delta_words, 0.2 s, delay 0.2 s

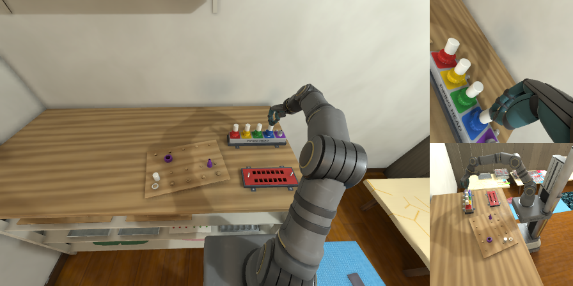R 267 461 582, 0 100 0, -34 0 94, 0, tips 13 33 104, 20 45 105, 5 46 105. Base. Camera 583, 0 72 70, 100 0 0

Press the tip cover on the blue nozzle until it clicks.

R down 14 near 1 tipaway 0 open 2t500499500i500502501m500501500 B500500500
